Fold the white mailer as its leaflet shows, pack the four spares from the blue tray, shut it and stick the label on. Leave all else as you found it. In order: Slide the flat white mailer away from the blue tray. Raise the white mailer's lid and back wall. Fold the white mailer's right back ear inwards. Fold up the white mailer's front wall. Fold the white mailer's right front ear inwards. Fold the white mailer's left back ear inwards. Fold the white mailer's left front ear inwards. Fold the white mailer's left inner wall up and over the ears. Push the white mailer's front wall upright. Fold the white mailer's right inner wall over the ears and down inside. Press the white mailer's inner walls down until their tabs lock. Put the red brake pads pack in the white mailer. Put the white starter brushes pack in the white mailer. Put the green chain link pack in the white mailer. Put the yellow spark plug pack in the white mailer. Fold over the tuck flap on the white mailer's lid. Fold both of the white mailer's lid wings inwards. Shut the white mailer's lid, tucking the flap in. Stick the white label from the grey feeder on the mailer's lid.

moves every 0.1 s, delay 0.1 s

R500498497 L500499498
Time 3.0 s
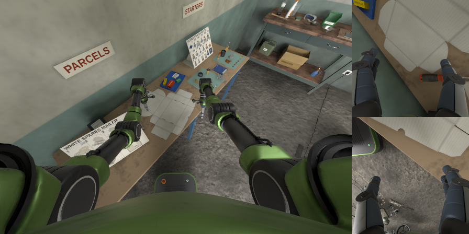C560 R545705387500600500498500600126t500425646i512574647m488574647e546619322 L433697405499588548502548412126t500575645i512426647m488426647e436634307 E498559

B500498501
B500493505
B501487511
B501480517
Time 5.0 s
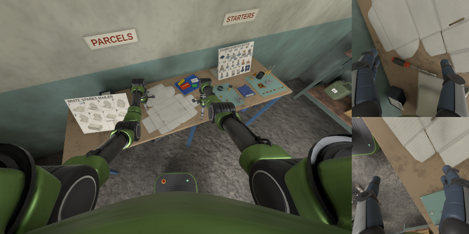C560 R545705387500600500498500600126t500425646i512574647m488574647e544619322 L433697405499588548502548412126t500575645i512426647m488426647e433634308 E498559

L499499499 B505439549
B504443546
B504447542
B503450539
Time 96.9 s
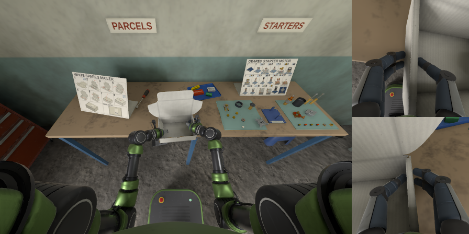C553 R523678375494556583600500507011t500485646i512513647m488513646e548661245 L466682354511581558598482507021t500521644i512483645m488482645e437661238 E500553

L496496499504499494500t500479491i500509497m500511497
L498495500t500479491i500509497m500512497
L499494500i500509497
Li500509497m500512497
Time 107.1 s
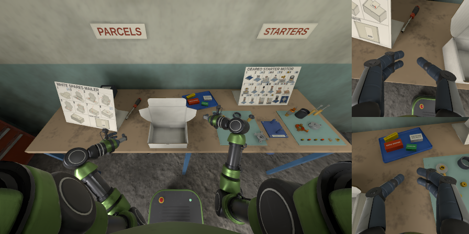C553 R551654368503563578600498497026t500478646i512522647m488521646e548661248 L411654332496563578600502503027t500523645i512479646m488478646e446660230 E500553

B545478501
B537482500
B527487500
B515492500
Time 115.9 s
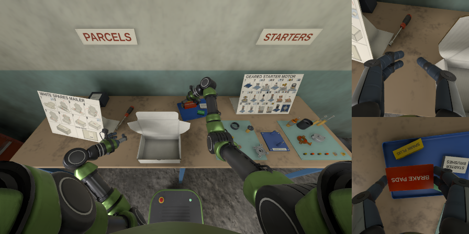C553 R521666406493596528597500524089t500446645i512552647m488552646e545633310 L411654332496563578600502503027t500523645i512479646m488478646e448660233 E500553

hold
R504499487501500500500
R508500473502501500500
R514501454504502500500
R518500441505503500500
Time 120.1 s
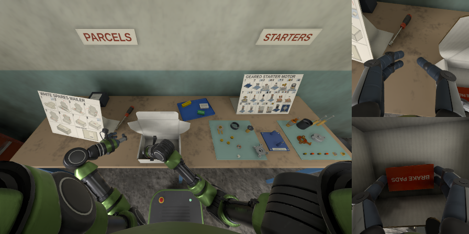C553 R463682317500596529600500499097t500442645i512556647m488556646e542661249 L411654332496563578600502503027t500523645i512479646m488478646e448660234 E500553

hold
hold
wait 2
R501487499501500500500
R502473500502500500500
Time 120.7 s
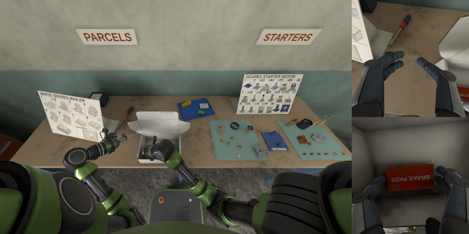C553 R463682317500596529600500499106t500438645i512561647m488561647e542661249 L411654332496563578600502503027t500523645i512479646m488478646e448660234 E500553

R508456501503500500500
R517447503504500500500t500505500i500496500m500496500
R533450506504500500500t500509500i500494500m500494500
R548460509505500500500t500505501i500497501m500496501
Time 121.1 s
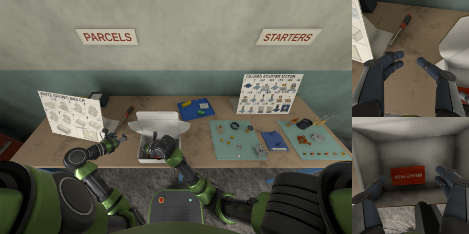C553 R466668318500595533600500499101t500440645i512559647m488559646e539660251 L411654332496563578600502503027t500523645i512479646m488478646e448660234 E500553

R560473512505500500500t500503500i500498500m500497500
R566483514505500500500t500505500i500496500m500495500
R569489515i500497500m500496500
R569491515503500499500i500496500m500496500
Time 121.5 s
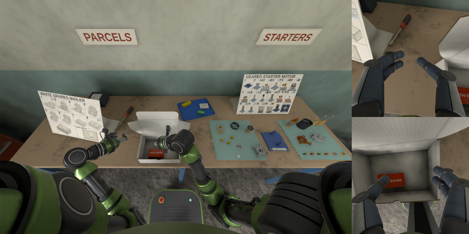C553 R484659322499593538600501500090t500447645i512554647m488553647e544661249 L411654332496563578600502503027t500523645i512479646m488478646e448660234 E500553

R569492515t500502500i500499500m500498500
R569492515t500507500i500495500m500495500
R569492515t500501500i500499500m500499500
R569492515501501499500t500498500i500498500
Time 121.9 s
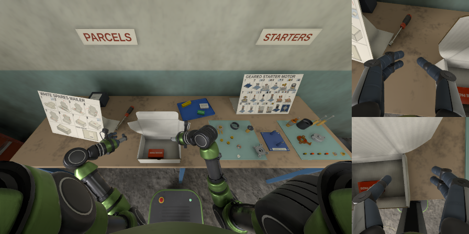C553 R507656327499592539600501500081t500452645i512551647m488549647e548661244 L411654332496563578600502503027t500523645i512479646m488478646e448660234 E500553

R569493517502500499500
R567495522
R561499532
R552504542
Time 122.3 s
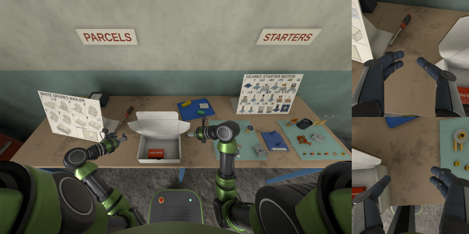C553 R529655334499591541600501500084t500449645i512550647m488550647e548661246 L411654332496563578600502503027t500523645i512479646m488478646e448660234 E500553

R540509553500499499500
R528513560
R520514564
R515513566500499500500
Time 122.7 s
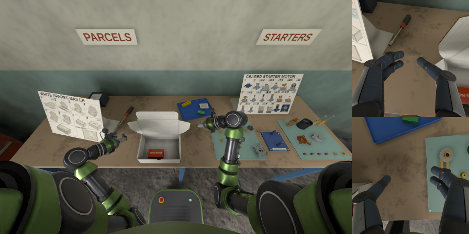C553 R542658351499592540600500501084t500449645i512550647m488550647e550660259 L411654332496563578600502503027t500523645i512479646m488478646e448660234 E500553

R512511567
R511509569499499500500
R511507570498499499500
R511505570497499499500
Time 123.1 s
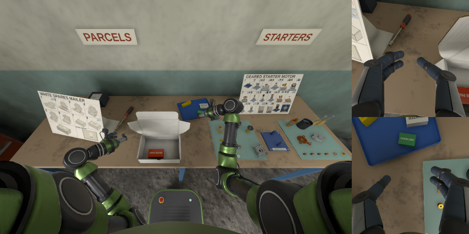C553 R546662373499592539600500503084t500449645i512550647m488550647e553655276 L411654332496563578600502503027t500523645i512479646m488478646e448660234 E500553

R510504570496499499500
R509503570495499500500
R509503570495499500500
R509502568495499500500
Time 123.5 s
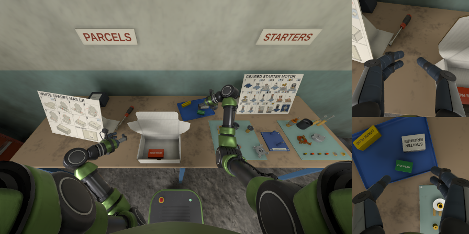C553 R550664396498594534600500504084t500449645i512550647m488550647e556645296 L411654332496563578600502503027t500523645i512479646m488478646e448660233 E500553

R508502558496499500500
R506501544
R503500526499500499500
hold
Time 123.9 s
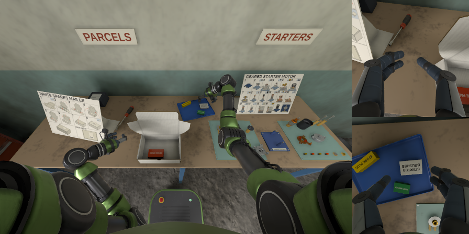C553 R553665414498596529600501505084t500449645i512550647m488550647e559629313 L411654332496563578600502503027t500523645i512479646m488478646e448660233 E500553

hold
hold
hold
hold
hold
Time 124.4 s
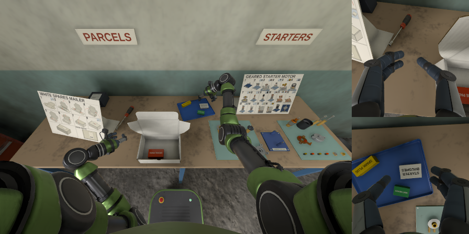C553 R553665416499596529600500505084t500449645i512550647m488550647e559626316 L411654332496563578600502503027t500523645i512479646m488478646e448660233 E500553

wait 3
R499505500
R499512501
R500520503
R500526504
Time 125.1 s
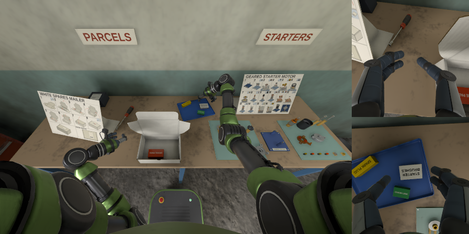C553 R552667416499596529600500505084t500449645i512550647m488550647e559626316 L411654332496563578600502503027t500523645i512479646m488478646e448660233 E500553

R500530503
R500531501
R500526500
R500519499t500502500i500497500m500498500
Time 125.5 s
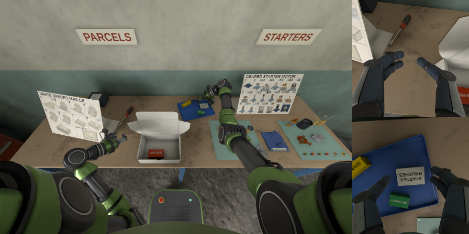C553 R552677418499596529600500505084t500449645i512550647m488550647e558625316 L411654332496563578600502503027t500523645i512479646m488478646e448660233 E500553

R498510499t500504500i500498500m500497500
R496504499t500502500i500498500m500498500
R493501498t500504500i500497500m500497500
R492500498t500499500i500499500m500499500
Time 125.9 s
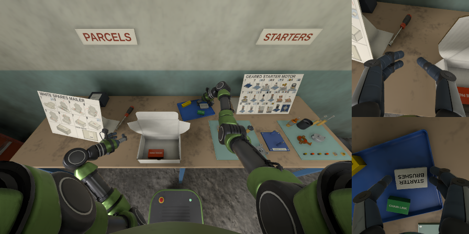C553 R552681418499596529600500505079t500452645i512548647m488548647e558625316 L411654332496563578600502503027t500523645i512479646m488478646e448660233 E500553

R492499498t500499500m500501500
R494499499t500499500m500501500
R500501499
R505502499
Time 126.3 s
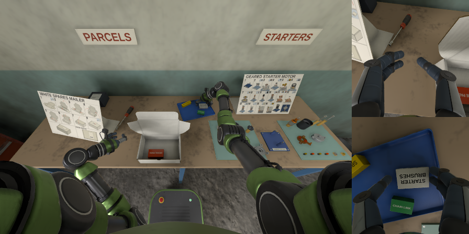C553 R550681418499596529600500505079t500452645i512547647m488548647e557626316 L411654332496563578600502503027t500523645i512479646m488478646e448660233 E500553

R506503499
R504503499
hold
hold
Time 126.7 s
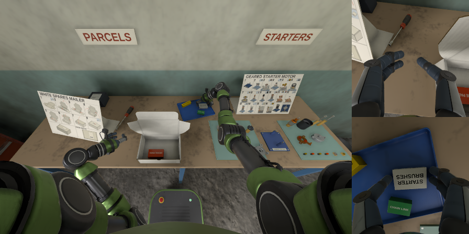C553 R551682418499596529600500505078t500452645i512547647m488547647e558626316 L411654332496563578600502503027t500523645i512479646m488478646e448660233 E500553

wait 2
Rt500505500i500495500m500495500
hold
Rt500505500m500495500
Rt500505500i500495500m500495500
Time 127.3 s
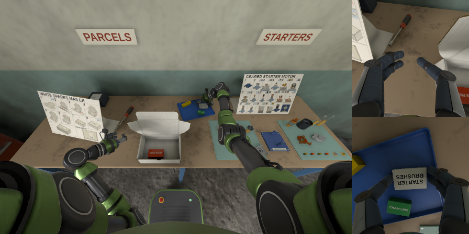C553 R551682418499596529600499505072t500455645i512543647m488546646e558626316 L411654332496563578600502503027t500523645i512479646m488478646e448660233 E500553

Rt500505500i500495500m500495500
Rt500500501i500500499m500494500
R499500499500500501500t500499500
Rm500495501
Rm500495500
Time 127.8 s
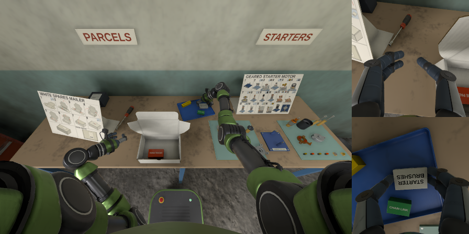C553 R551682418499596529600499505069t500457646i512543646m488542646e558625316 L411654332496563578600502503027t500523645i512479646m488478646e448660233 E500553

Ri500500501
Ri500499501m500499500
Rt500505499i500496500m500497500
Rt500510499i500492499m500494500
Rt500512499i500491499m500491500
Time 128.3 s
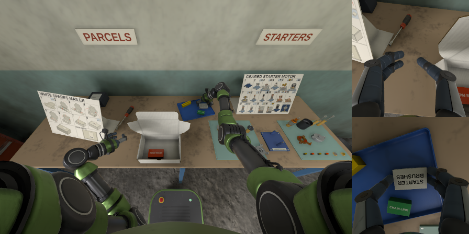C553 R551682418499596529600500505068t500457645i512542647m488541646e558625317 L411654332496563578600502503027t500523645i512479646m488478646e448660233 E500553

hold
Rt500511499i500489499m500488499
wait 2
R499497498m500489499
R499493498
R500481499
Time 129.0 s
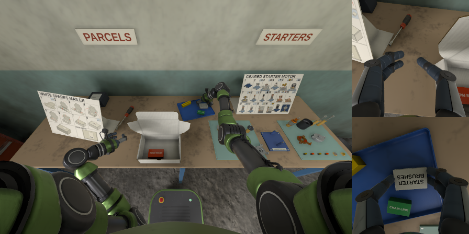C553 R551682418499596529600500505064t500459645i512541646m488540646e558625317 L411654332496563578600502503027t500523645i512479646m488478646e448660233 E500553

R500469499
R500461499
R500460499
R500470499
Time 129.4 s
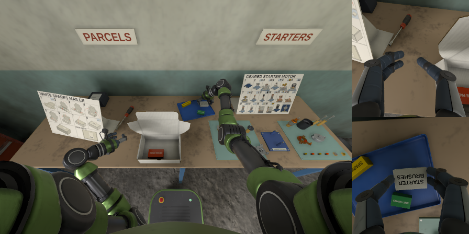C553 R551674418499596529600500505064t500459645i512541646m488540646e558626316 L411654332496563578600502503027t500523645i512479646m488478646e448660233 E500553

hold
hold
hold
hold
